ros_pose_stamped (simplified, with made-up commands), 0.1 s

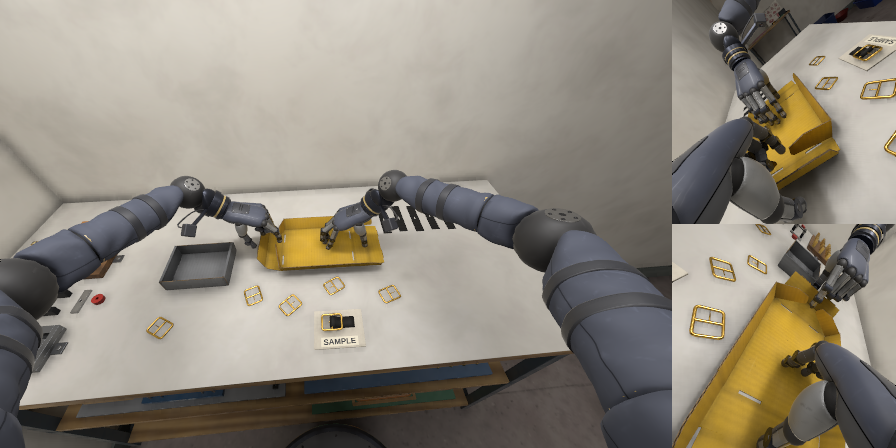R 598 -29 14, 2 0 -100, 0 100 0, 92, tips 14 -4 125, 22 98 127, 4 108 124, -13 102 122, -28 101 104. L 581 190 43, 2 -22 -98, -8 97 -22, 38, tips 15 -10 125, 15 -83 126, 6 -43 74, -10 -40 66, -21 -39 60. Base. Head 0 46. Camera 123 0 582, 70 0 -72, 0 -100 0
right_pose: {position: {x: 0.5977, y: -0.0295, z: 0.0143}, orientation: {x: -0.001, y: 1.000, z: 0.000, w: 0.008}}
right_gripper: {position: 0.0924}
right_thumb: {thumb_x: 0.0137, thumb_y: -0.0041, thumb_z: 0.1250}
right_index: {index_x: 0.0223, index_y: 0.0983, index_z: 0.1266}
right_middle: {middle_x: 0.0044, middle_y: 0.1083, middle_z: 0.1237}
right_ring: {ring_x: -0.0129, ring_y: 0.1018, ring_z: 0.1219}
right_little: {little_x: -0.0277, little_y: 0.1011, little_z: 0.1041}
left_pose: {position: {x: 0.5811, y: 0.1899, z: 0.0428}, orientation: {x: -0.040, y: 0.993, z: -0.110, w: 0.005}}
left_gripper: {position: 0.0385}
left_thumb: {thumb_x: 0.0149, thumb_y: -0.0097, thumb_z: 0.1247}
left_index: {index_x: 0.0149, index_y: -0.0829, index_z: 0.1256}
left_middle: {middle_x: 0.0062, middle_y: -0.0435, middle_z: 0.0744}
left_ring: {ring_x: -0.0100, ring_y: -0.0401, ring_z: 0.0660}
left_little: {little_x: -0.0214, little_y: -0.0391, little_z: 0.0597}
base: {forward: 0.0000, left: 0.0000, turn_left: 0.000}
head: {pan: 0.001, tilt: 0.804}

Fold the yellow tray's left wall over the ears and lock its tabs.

right_pose: {position: {x: 0.5976, y: -0.0356, z: -0.0149}, orientation: {x: 0.000, y: 1.000, z: -0.016, w: 0.000}}
right_gripper: {position: 0.0769}
right_thumb: {thumb_x: 0.0147, thumb_y: 0.0098, thumb_z: 0.1270}
right_index: {index_x: 0.0203, index_y: 0.0928, index_z: 0.1278}
right_middle: {middle_x: 0.0044, middle_y: 0.1007, middle_z: 0.1257}
right_ring: {ring_x: -0.0128, ring_y: 0.1020, ring_z: 0.1218}
right_little: {little_x: -0.0275, little_y: 0.1005, little_z: 0.1044}
left_pose: {position: {x: 0.5801, y: 0.1965, z: 0.0367}, orientation: {x: -0.038, y: 0.994, z: -0.105, w: 0.004}}
left_gripper: {position: 0.0247}
left_thumb: {thumb_x: 0.0149, thumb_y: -0.0187, thumb_z: 0.1247}
left_index: {index_x: 0.0149, index_y: -0.0709, index_z: 0.1256}
left_middle: {middle_x: 0.0062, middle_y: -0.0435, middle_z: 0.0745}
left_ring: {ring_x: -0.0100, ring_y: -0.0401, ring_z: 0.0661}
left_little: {little_x: -0.0206, little_y: -0.0391, little_z: 0.0592}
